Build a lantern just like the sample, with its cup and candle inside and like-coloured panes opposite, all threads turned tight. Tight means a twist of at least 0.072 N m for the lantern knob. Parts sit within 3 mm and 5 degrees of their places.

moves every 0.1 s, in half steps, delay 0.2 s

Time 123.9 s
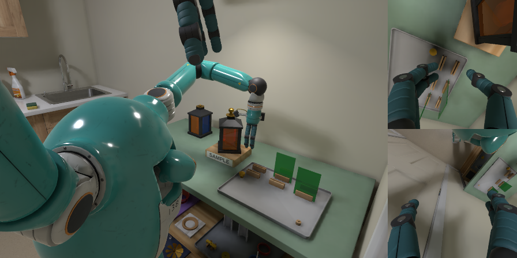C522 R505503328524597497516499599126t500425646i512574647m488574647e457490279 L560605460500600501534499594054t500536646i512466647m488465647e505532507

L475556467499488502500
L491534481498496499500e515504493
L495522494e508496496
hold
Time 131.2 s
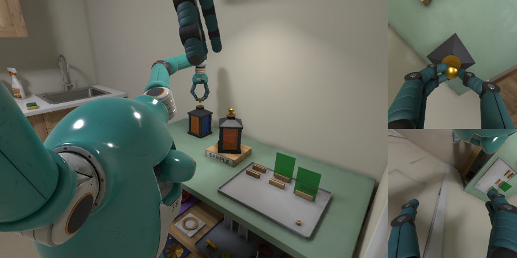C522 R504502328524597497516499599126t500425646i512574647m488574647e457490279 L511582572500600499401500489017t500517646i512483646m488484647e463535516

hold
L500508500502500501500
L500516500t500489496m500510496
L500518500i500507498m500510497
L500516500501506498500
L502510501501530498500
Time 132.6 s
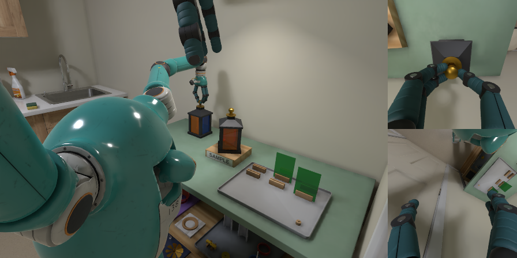C522 R505503328524597497516499599126t500425646i512574647m488574647e457491279 L511586572501600500451500587017t500518646i512483646m488484647e463537516

L502504501499618502500
L502504501498618499500
L502504501500618500500e500508503
L502504501500618500500
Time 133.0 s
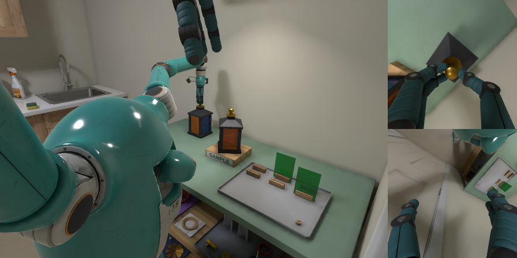C522 R504502328524597497516499599126t500425646i512574647m488574647e457490279 L512586572500600500535500594017t500518646i512483646m488484647e463537516

L500504500499618502500
L500504500499618502500e500504500
L500504500500618500500
L500504500498616499500
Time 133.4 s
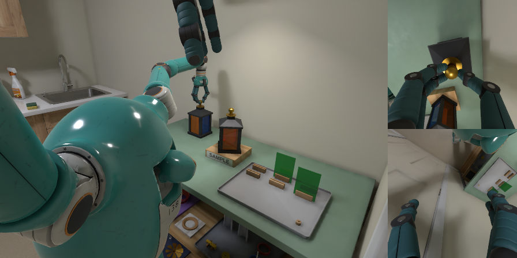C522 R504503328524597497516499599126t500425646i512574647m488574647e457490279 L512586572500600500595500532017t500518646i512483646m488484647e464538516

L500504500499616502500e500504500
L500504500500618500500
L500504500498618499500
L499504502497618500500e498506499
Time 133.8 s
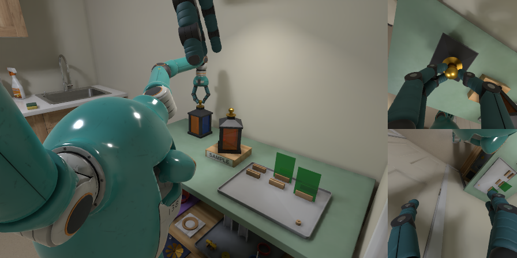C522 R504503328524597497516499599126t500425646i512574647m488574647e457490279 L512586572500600500586500448017t500517646i512483646m488484647e463539516

L499504502499618502500
L499504502500618500500
L499504502498614499500e496506499
L499504502497600500500
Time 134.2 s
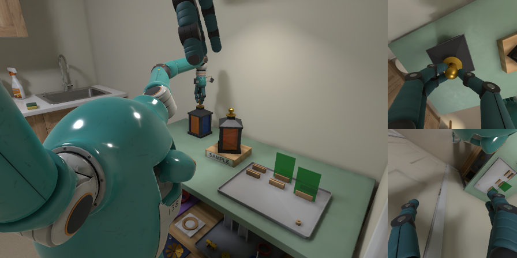C522 R504502328524597497516499599126t500425646i512574647m488574647e457490279 L511586572499600500515500401017t500518646i512483646m488484647e462539516

L499504502499578502500
L500504500500544500500
hold
hold
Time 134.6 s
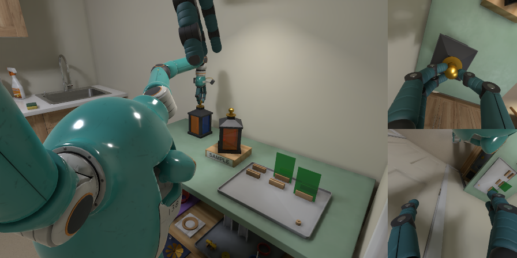C522 R504502328524597497516499599126t500425646i512574647m488574647e457490279 L511586572500600500451500413017t500518646i512483646m488484647e462540516

L500504500499502502500t500492498i500505499m500507498
L500504500499504502500t500497499i500502499m500503499
Lt500501500i500499500m500499500
L500502500500496500500t500502500i500498500m500498500
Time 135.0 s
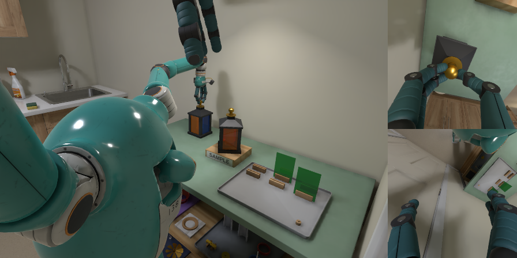C522 R504502328524597497516499599126t500425646i512574647m488574647e457490279 L511586572500600500448500414017t500518646i512483646m488484647e462539516

L502502501500472500500t500503500i500497500m500497500
L502500501500442500500t500504500i500496500m500496500e506504502
L503500500500414500500t500506499i500494500m500493499
L503500500500394500500t500504499i500497500m500495499
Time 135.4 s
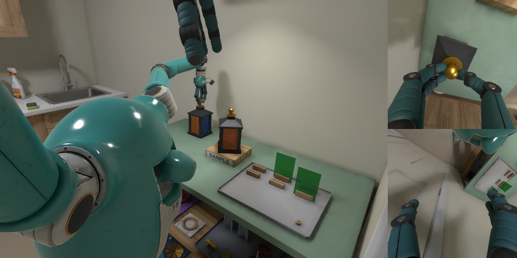C522 R504502328524597497516499599126t500425646i512574647m488574647e457490279 L511586572500600500461500408023t500521646i512480646m488481647e463540516

L500500500500386500500e502498501
L500500500501386498500t500499500m500499500
L502500501503384500500t500499500
L502500501502384501500e503500500
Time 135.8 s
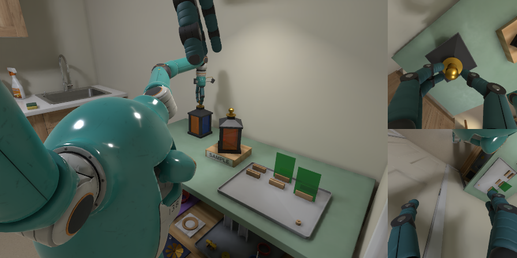C522 R504502328524597497516499599126t500425646i512574647m488574647e457490279 L512586572500600499538499407032t500525645i512477646m488476647e463539516

L502500501500384500500
L499500502501384498500
L499500502503384500500e497500500
L499500502500384500500
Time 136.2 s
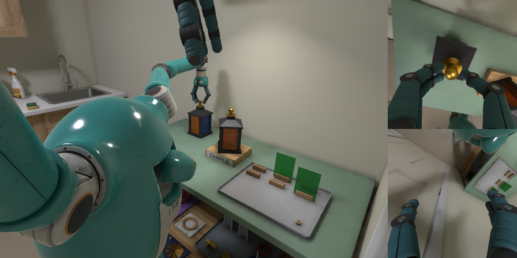C522 R505503328524597497516499599126t500425646i512574647m488574647e457490279 L512586572500600499595499469031t500524645i512477646m488476647e463538516

L502500501500386500500
L502500501502386501500e500500500
L500500500502384501500
L497500500501384498500
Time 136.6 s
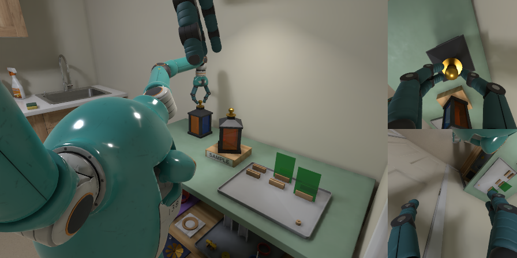C522 R504502328524597497516499599126t500425646i512574647m488574647e457490279 L512586572500600500585500553031t500524645i512477646m488476647e463538516

L497500500501384498500e498498499
L497500500502384501500
L500500500502384501500e502500501
L500500500501384498500
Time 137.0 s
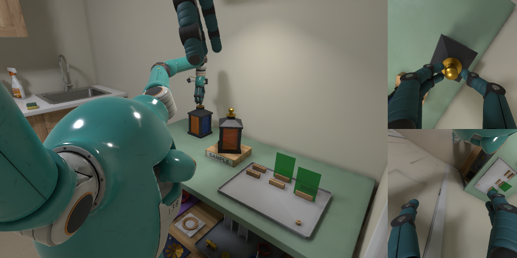C522 R505503328524597497516499599126t500425646i512574647m488574647e458491279 L511586573500600501514499599031t500524645i512477646m488476647e463538516

L498500499501384498500
L498500499500384500500e503498500
L501500498500384500500
L500500500500384500500
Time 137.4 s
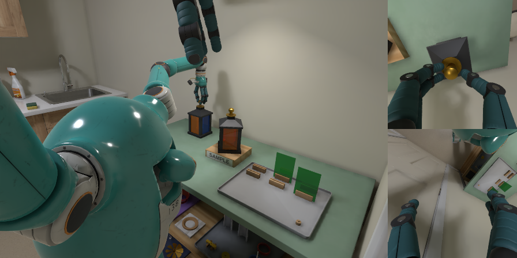C522 R504503328524597497516499599126t500425646i512574647m488574647e457490279 L511586572500600501433499575031t500524645i512477646m488476647e462537516

L498500499502386501500e500498500
L498500499502388501500
L500500500501404498500
L501500498501426498500
